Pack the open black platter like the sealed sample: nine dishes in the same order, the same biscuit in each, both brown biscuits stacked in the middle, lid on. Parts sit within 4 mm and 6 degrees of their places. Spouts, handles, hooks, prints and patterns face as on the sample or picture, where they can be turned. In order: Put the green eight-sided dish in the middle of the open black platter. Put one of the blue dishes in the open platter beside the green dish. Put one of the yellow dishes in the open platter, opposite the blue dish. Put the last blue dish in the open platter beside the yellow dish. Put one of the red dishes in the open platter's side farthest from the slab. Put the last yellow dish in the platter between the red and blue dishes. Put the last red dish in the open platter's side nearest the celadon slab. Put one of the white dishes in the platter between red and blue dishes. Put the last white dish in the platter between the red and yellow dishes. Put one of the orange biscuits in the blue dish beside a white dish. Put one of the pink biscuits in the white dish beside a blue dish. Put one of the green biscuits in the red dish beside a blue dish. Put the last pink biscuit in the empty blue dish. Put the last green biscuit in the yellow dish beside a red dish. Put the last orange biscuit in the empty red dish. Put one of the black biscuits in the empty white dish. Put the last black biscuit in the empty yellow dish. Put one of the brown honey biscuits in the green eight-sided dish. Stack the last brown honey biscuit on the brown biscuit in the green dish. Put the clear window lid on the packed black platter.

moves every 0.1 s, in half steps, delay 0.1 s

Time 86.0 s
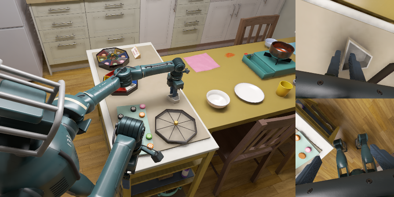C544 R497671342501600500482500402110e472629273 L550724493500600500540500408020e479675469

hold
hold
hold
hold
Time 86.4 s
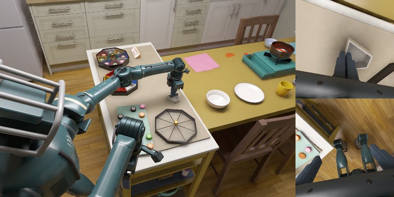C544 R497671342501600500482500402110e472629273 L550724493500600500540500408002e479675469

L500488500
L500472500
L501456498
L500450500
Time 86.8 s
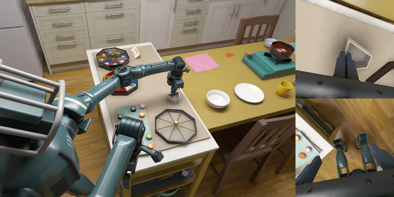C544 R497671342501600500482500402110e472629273 L550720493500600500540500408002e480673468

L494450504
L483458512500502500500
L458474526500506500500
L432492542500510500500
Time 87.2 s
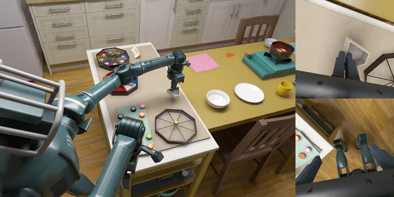C544 R497671342501600500482500402110e472629273 L549711494500600500539500408003e479670469

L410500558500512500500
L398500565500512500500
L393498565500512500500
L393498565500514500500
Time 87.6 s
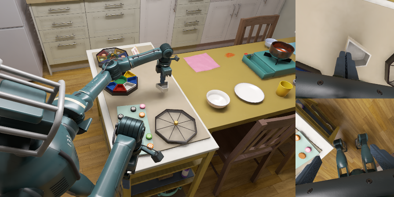C544 R497671342501600500482500402110e472630273 L528709507501600500531500405002e457672481

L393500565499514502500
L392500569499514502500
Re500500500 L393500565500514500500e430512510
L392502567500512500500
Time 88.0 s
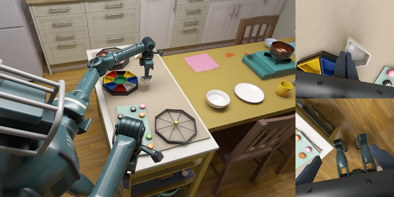C544 R497671342501600500482500402110e472630273 L507709520501600500522500402002e443672484

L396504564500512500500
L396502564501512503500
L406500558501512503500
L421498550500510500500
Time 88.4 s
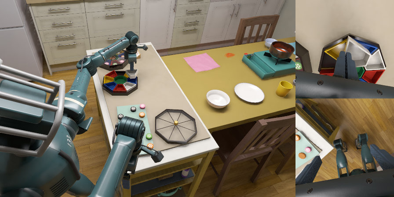C544 R497671342501600500482500402110e472630273 L482710535500600500511500401002e429675485

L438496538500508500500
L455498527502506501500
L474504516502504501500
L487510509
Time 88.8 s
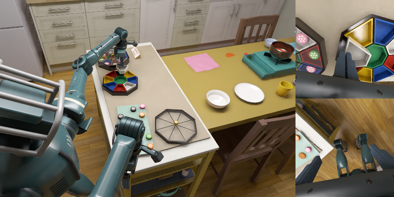C544 R497671342501600500482500402110e472630273 L470710542501600500506500400002e426674485

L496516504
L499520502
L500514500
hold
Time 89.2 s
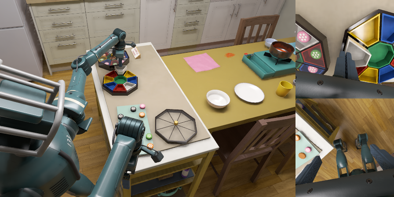C544 R497671342501600500482500402110e472630273 L468713543500600500505500400002e424675485

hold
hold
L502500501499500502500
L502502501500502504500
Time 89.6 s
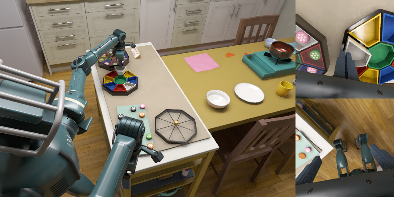C544 R497671342501600500482500402110e472630273 L469714544500600500505500400002e425675485

L500514500500502504500
L501524498
L502524501
L501520503
